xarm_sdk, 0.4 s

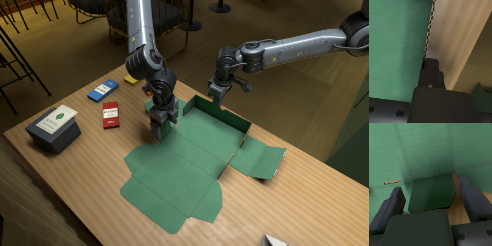R 386 -116 48, -2 0 -100, 100 0 -2, 84. L 184 -20 56, 1 -1 -100, -100 1 -1, 0. Base. Camera 775 205 678, -55 -34 -77, -57 82 5
right.set_servo_cartesian([386.2, -115.9, 48.4, -179.0, -0.1, 89.7])
right.set_gripper_position(760)
left.set_servo_cartesian([184.5, -20.0, 55.7, -179.3, -0.5, -90.3])
left.set_gripper_position(0)
base.move(0.0, 0.0, 0.0)

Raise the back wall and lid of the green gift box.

right.set_servo_cartesian([360.6, -113.8, 62.2, -179.0, 0.0, 89.7])
left.set_servo_cartesian([182.6, -14.6, 44.9, -180.1, 0.1, -90.2])
